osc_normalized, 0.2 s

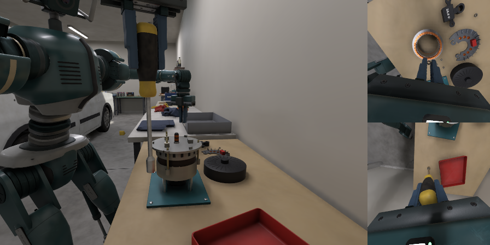R 468 -261 364, 0 2 -100, 75 66 1, 29. L 380 321 168, 0 0 -100, 97 -23 0, 10. Base. Camera 588 -521 327, -23 95 -19, 97 24 0

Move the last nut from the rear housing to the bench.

[0.000, 0.000, 0.000, 0.000, 0.000, 0.000, 1.00, -0.041, 0.320, -0.129, -0.007, 0.002, 0.000, 1.00, 0.000, 0.000, 0.000]
